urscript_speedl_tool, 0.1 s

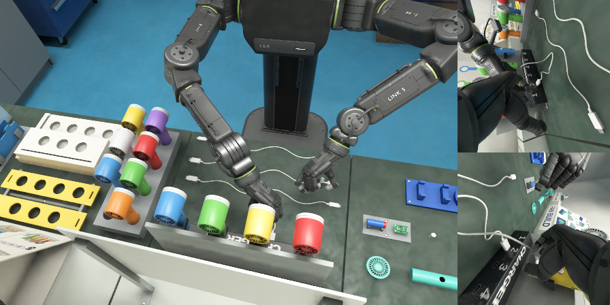R 8 794 305, -17 76 -62, 97 1 -25, 2, tips 14 28 90, 15 48 92, 6 36 62, -8 33 55, -18 33 50. L 149 801 382, 9 77 -63, 99 0 15, 27, tips 13 -12 91, 13 -67 91, 5 -37 62, -8 -34 56, -18 -33 50. Base. Camera 1701, -8 83 54, 99 10 0

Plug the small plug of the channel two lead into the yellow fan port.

speedl(in_tool([-0.013, -0.001, 0.008, 0.00, 0.00, 0.00]), a=5) # right
rq_move(254) # right
set_thumb([0.000, 0.012, 0.000]) # right
set_index([0.000, 0.000, 0.000]) # right
set_middle([0.000, 0.000, 0.000]) # right
set_ring([0.000, 0.000, 0.000]) # right
set_little([0.000, 0.000, 0.000]) # right
speedl(in_tool([0.000, 0.000, 0.000, 0.00, 0.00, 0.00]), a=5) # left
rq_move(169) # left
set_thumb([0.000, 0.000, 0.000]) # left
set_index([0.000, 0.000, 0.000]) # left
set_middle([0.000, 0.000, 0.000]) # left
set_ring([0.000, 0.000, 0.000]) # left
set_little([0.000, 0.000, 0.000]) # left
set_base([0.000, 0.000, 0.00])
